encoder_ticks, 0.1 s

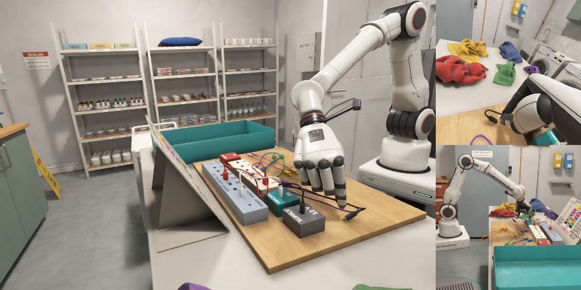R joints 12 15 109 39 57 -91, 615 51 78, -9 25 -96, 84 55 6, 0, tips 23 55 177, 24 71 178, 9 64 89, -14 61 79, -31 59 72. Torso joints 390. Base. Camera 1134 312 388, -53 -80 -29, -82 57 -6
2188,2214,3292,2496,2694,1014,0,23,55,177,24,71,178,9,64,89,-14,61,79,-31,59,72,390,0,0,2048

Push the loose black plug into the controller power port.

2189,2216,3297,2504,2688,1007,0,22,67,173,25,60,174,9,64,91,-14,60,80,-30,59,73,390,0,0,2048
